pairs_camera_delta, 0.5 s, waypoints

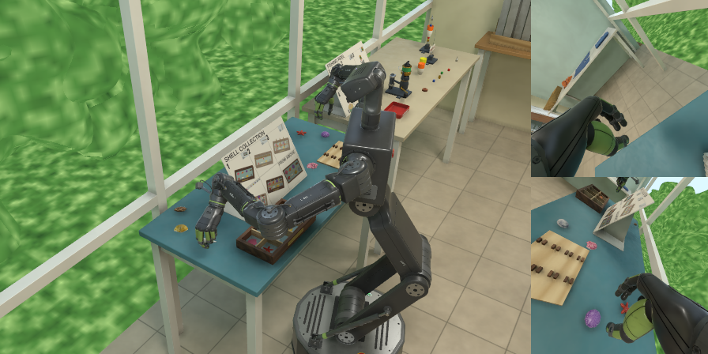R 295 -310 2663, 0 83 57, -76 37 -54, 49, tips 15 14 125, 23 78 125, 6 79 125, -10 41 66, -21 39 60. L -206 234 1915, 8 88 46, 56 -42 71, 13, tips 15 -33 125, 24 -61 126, 6 -61 126, -10 -41 66, -22 -39 59. Base. Camera 1398, 0 -82 -57

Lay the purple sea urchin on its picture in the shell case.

R: position x=+0 y=+0 z=+0 grip=+21 thumb thumb_x=+0 thumb_y=-26 thumb_z=-2 index index_x=-9 index_y=+27 index_z=-1 middle middle_x=+0 middle_y=-36 middle_z=-47 ring ring_x=+0 ring_y=+0 ring_z=+0 little little_x=+0 little_y=+0 little_z=+0 | L: position x=+0 y=+0 z=+0 thumb thumb_x=+0 thumb_y=+1 thumb_z=+0 middle middle_x=+0 middle_y=-1 middle_z=+0 ring ring_x=+0 ring_y=+0 ring_z=+0 little little_x=+0 little_y=+0 little_z=+0 | base forward=+0 left=+0 turn_left=+0.0
